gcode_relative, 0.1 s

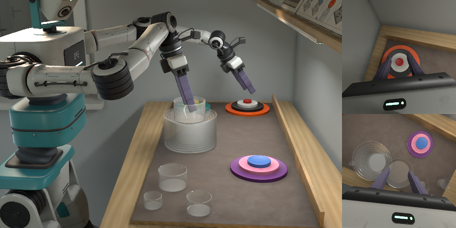R 508 -43 199, 28 8 -96, 28 -96 0, 66. L 723 482 108, 52 21 -83, 38 -92 0, 56. Base. Camera 597 -1339 603, -11 94 -32, 99 11 -2

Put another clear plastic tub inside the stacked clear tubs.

T1 G91 G1 X-1.0 Y22.5 Z2.7 A0.0 B0.1 C1.2 S69.4
